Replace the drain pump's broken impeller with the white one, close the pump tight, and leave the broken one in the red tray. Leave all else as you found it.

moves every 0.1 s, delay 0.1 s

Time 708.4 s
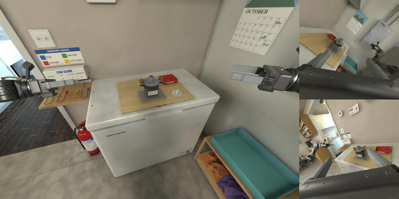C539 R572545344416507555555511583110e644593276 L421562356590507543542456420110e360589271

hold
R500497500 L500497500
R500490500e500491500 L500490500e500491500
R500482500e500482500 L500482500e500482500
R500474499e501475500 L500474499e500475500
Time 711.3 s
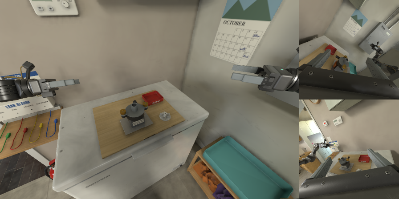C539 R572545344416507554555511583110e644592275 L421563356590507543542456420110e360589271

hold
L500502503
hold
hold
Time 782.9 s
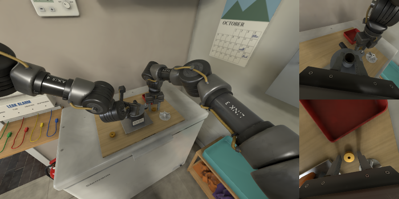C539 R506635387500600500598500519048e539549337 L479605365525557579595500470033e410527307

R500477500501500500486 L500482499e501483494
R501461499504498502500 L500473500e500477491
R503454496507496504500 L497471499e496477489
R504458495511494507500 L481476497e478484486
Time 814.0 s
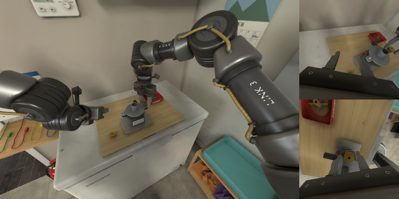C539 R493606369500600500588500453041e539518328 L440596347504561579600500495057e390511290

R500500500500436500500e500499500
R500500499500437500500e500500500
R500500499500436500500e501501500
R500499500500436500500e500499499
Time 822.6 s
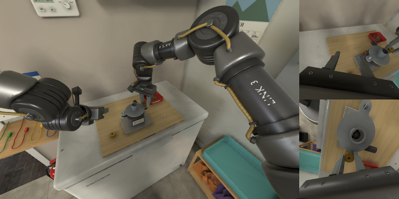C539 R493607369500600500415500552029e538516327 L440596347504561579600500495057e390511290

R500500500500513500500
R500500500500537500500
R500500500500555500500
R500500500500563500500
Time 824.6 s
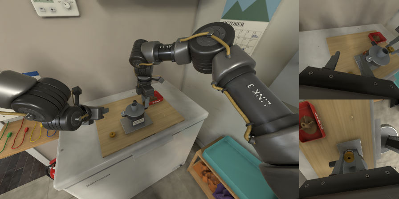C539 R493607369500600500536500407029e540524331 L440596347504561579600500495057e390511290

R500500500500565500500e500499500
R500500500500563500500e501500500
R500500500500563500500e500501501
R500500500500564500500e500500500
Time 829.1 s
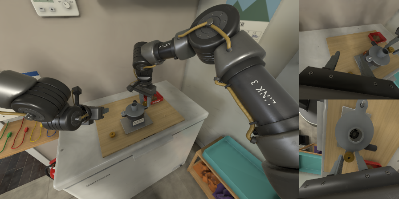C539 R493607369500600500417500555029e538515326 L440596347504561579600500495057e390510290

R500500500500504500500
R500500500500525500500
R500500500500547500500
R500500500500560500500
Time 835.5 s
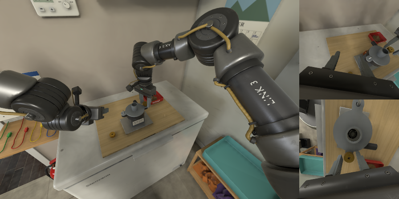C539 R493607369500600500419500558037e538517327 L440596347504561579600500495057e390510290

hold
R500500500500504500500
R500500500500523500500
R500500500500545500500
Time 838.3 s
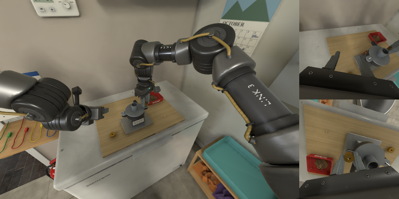C539 R493607369500600500437500423028e540524331 L440596347504561579600500495057e390511290

hold
hold
R500500500500517500500 L502501499496499500492
R500500500500532500500e499502501 L503503497492499499500
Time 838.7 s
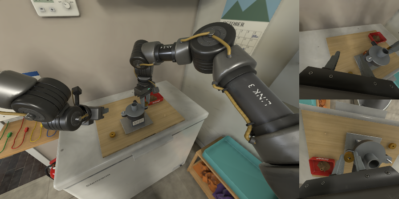C539 R493607369500600500434500425028e541524331 L440596347504562579600500495057e390511290

R500500500500540500500 L505505495486498498500
R500500500500538500500e499502501 L506507494482497497500
R500500500500526500500 L507507493480496498500
R500500500500511500517 L508507493479496498500
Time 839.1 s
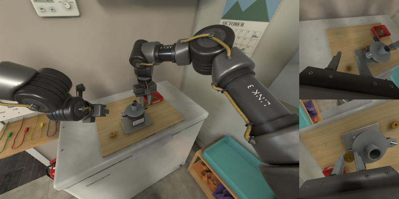C539 R493607369500600500407500464029e541525332 L442599345503576565600496499049e391509290

L508506492479495498500
L507506492479495498500
L507506491479495499500e514498506
R500498500 L507506491479495499500e516499508
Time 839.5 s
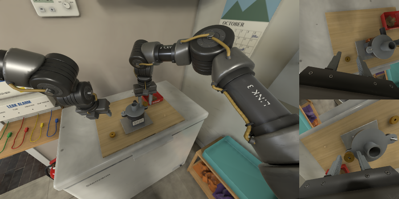C539 R493607369500600500405500469046e541525332 L445601342502591541600495507049e395507291

R500488500 L507505492479495499500e517501509
R501478500500498500500 L507507492479495500500
R504474502502486500500e503478491 L507517491480495500500
R509476505504471501500e511474491 L506529492482495500500
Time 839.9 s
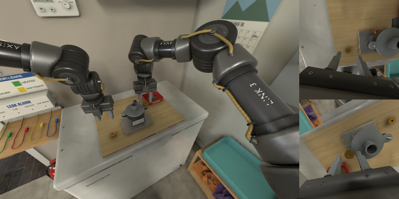C539 R493602369500600500406500467046e540522330 L447604339501599514599497515049e401508294

R513483509506458500500 L504538495488497500500
R515492510508451499500 L502539498
R516496511509448498500 L500531500
R516496510509447497500 L500522500
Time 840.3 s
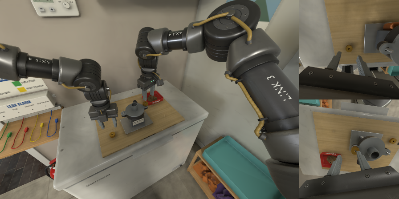C539 R498596373498600509439506421046e546514327 L449618337500600500598500519049e406517301

R516496510509447495500 L500513499
R516496510510447494500e523492498 L500509499
R515497510512448493500e525497500 L499505500
R515497511513449492500e527498500 L500503501
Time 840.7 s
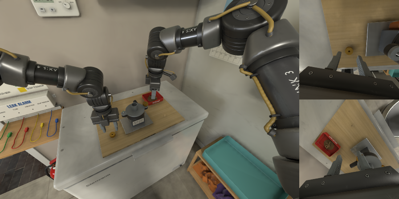C539 R504595377494598519508519402046e555509326 L449623337500600500598500519049e406522304

R514498511516449490500e529500500 L500501500
R513499511520451489500e529499499
R511501510524454487500e528499498
R509502510528457486500e534510502
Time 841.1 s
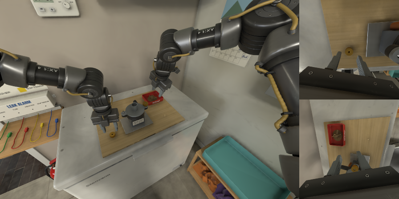C539 R509594381489592537570534437046e566509326 L449624337500600500598500519049e406522304

R509503510530459484500e533516505
R509503511532461482500e530517504
R509501511532465479500e526517504
R508501509531470479500e522520505
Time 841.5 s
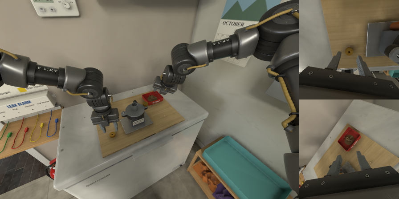C539 R513596386479572566597523505046e580515327 L449624337500600500598500519049e406522304

R505500506524478482500e519520505
R504501504517486487500e515520505
R502500503509493493500e510514503
hold
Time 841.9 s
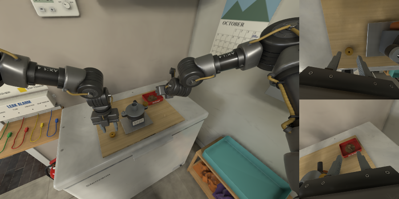C539 R515596388475559577596501530046e586521329 L449624337500600500598500519049e406522304

R500499500501500500500
hold
hold
hold
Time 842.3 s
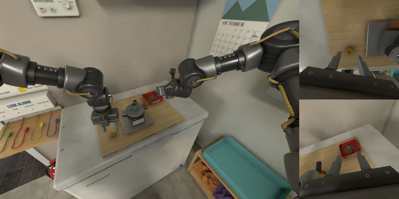C539 R515596388475557578595500530046e587522329 L449624337500600500598500519049e406522304

L500508500
L500515500500500501500
R499500500 L500521500
L500521500
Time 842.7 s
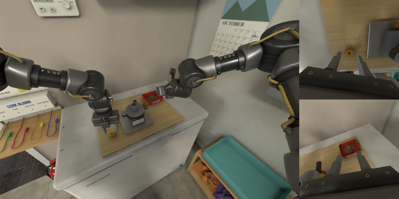C539 R515596388475557578595500530046e587522329 L449627337500600500598500519049e407524305

L500518500
L500514500
L500508500
hold
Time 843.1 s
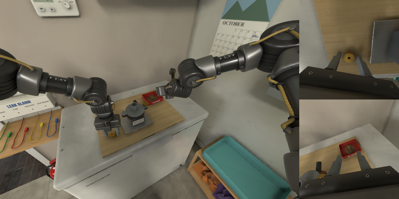C539 R515596388475557578595500530046e586522329 L449634338500600500598500519049e407530307

hold
L500499500500500500460
L500499500500500500460
L500499500500500500460
L500500500500500500460
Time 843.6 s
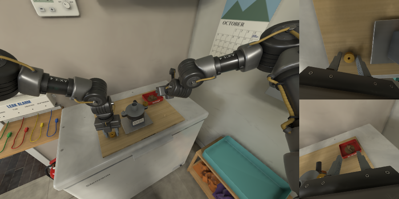C539 R515596388475557578595500530046e586522329 L449635338500600500598500519037e407530307

L500500500500500500470
hold
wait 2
L500490500e500490497
L500477500e500481494
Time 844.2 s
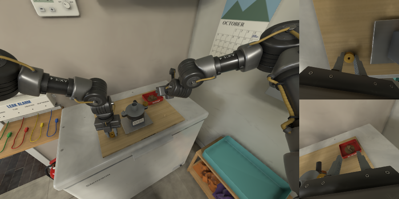C539 R515596388475557578595500530046e586522329 L449634338500600500598500519029e407530307

L500462499e498472489
L500452499e498468486
L500446500e498464483
L501444501499498500500e501465483
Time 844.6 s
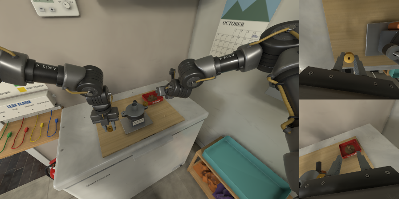C539 R515596388475557578595500530046e586522329 L449619338500600500598500519029e407521303

L507448507499488500500e509471487
L514456514500476500500e518481494
L522473523500463500500e527495505
L527488529500454500500
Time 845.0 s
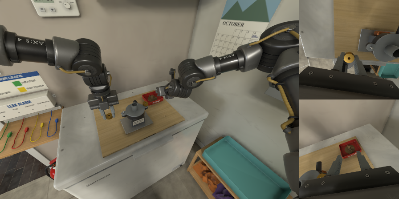C539 R515596388475557578595500530046e587522330 L452600341500600500592500540029e410509299

L528498530500452500500
L525502527500456500500
L517507519500469500500
L510510510501482500500
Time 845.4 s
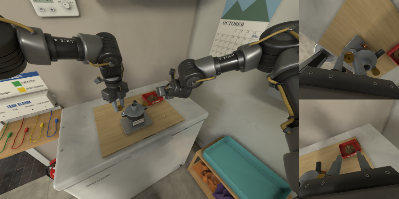C539 R515596388475557578595500530046e586522329 L462599352500600499552501586029e423514304

L504508504501492500500
hold
hold
hold
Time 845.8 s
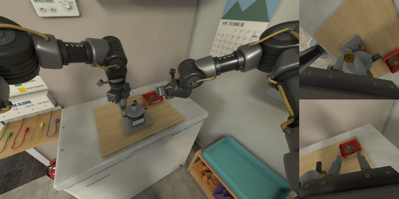C539 R515596388475557578595500530046e587522329 L464602354500600500542500591029e426518306

L500505500
L500510499
L500513499
L500511500500504500500
L500507500500522500500
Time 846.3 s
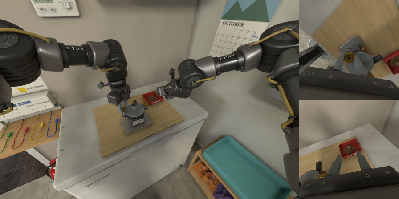C539 R515596388475557578595500530046e586522329 L464605354500600500542500591029e426520307

L500503499500543500500
L500502500500555500500e507487494
L500502500500558500500
L500501500500559500500
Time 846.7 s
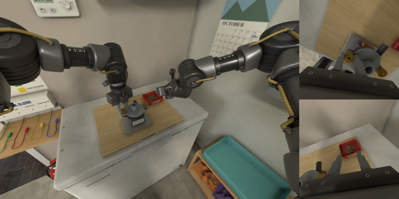C539 R515596388475557578595500530046e586522330 L464606354500600500578500562029e427518306

L500501500500559500500
L500501500500559500500e503494497
L500501500500559500500e500499499
L500501500500558500500
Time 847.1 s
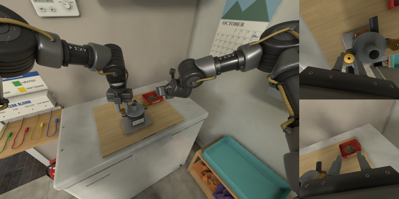C539 R515596388475557578595500530046e586522329 L464606354500600500597500476029e430513304

L500501500500558500500e500499499
L500501500500558500500e498501501
L500501500500558500500e497503502
L500501500500559500500
